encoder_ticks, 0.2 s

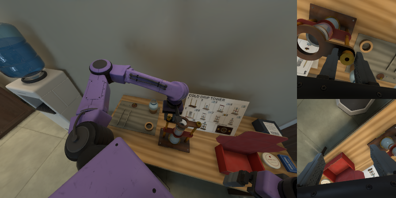R joints 151 57 62 142 -21 -100 105, 281 -159 414, 0 0 -100, 0 100 0, 94. L joints 107 55 74 124 -52 -100 134, 410 172 301, 0 0 -100, -58 81 0, 35. Torso joints 820. Base. Head 43 48. Camera 108 54 795, 49 46 -74, 68 -73 0
3764,2698,2750,3668,1812,912,3247,94,3270,2675,2892,3458,1461,907,3568,35,820,0,0,2048,2537,2593

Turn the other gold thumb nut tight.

3765,2698,2750,3668,1813,912,3247,94,3272,2675,2891,3458,1462,909,3578,35,820,0,0,2048,2537,2593
